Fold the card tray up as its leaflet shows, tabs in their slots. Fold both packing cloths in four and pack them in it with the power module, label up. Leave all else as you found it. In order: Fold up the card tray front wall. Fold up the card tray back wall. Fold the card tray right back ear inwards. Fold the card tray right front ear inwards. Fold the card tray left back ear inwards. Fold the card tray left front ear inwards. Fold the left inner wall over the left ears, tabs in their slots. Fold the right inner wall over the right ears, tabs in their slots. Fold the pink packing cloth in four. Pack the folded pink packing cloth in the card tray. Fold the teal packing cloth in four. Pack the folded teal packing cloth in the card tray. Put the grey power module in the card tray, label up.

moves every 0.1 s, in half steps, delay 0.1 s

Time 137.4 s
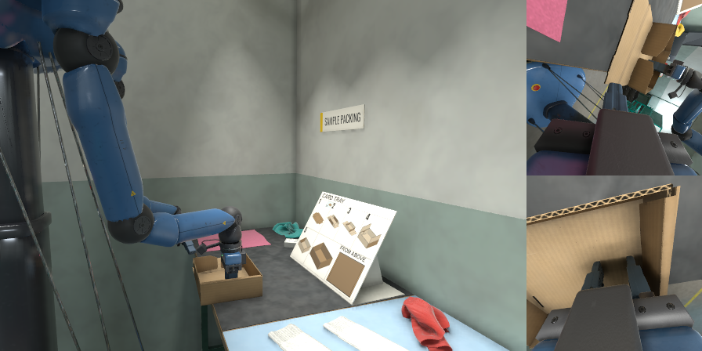C505 R475614483500600500529500404040e426543421 L429607553551553433532415457000e379543523

L500540500
L500546500
L503544499
L506528487
L510510471
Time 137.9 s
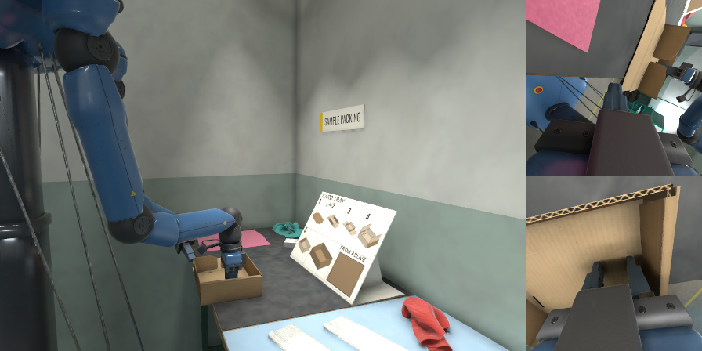C505 R475614483500600500529500404040e426543421 L429617553551553433532415457000e380542528

L511504462
L512502464
L509500479
hold
hold
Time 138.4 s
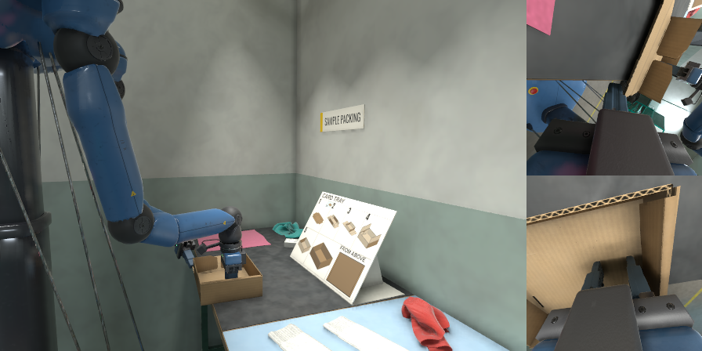C505 R475614483500600500529500404040e426543421 L432618545551553433532416457000e379543521

L502484497
L503466495
L506460494
L511458495
L516454494497504501500
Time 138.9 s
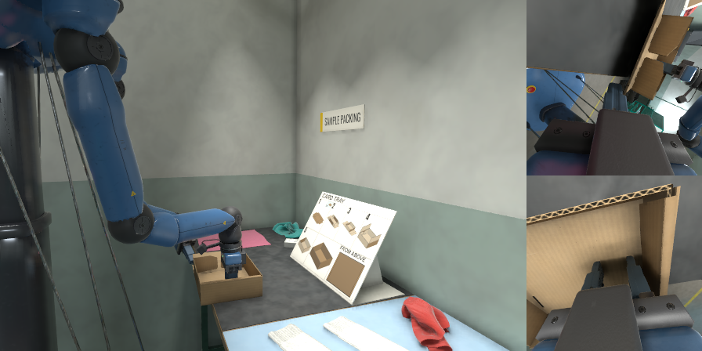C505 R475614483500600500529500404040e426543421 L432611544551554433532416457000e377544516

L520452492497508501500
L526452486500510500500
L532452481500512500500
L535454476498514499500
L536460471498514499500
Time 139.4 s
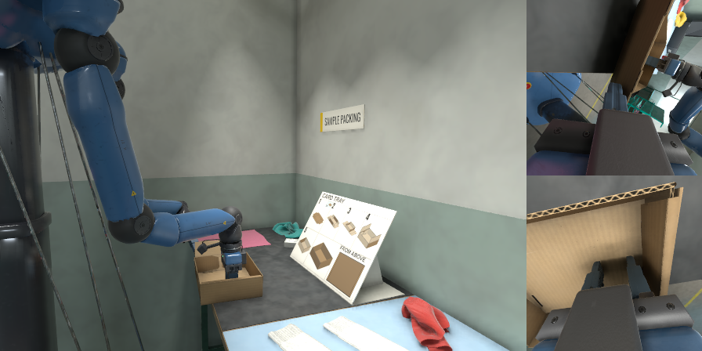C505 R475614483500600500528500404040e426543421 L438598540544554428529416454000e378544514

L540466469498512499500
L543472468498512499515
L540484469498514499500
L536494471500514500530
L533502472500512500500
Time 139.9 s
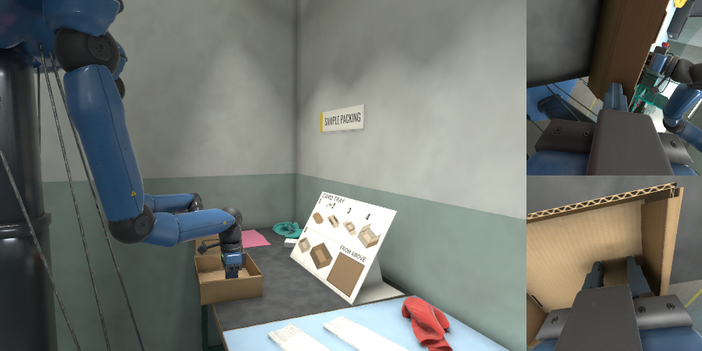C505 R475614483500600500528500404040e426543421 L449591531534553423522415451006e381544515

L534506474498512499532
L533510476498512499500
L533514479500512500514
L531516482
L529516486500502500512
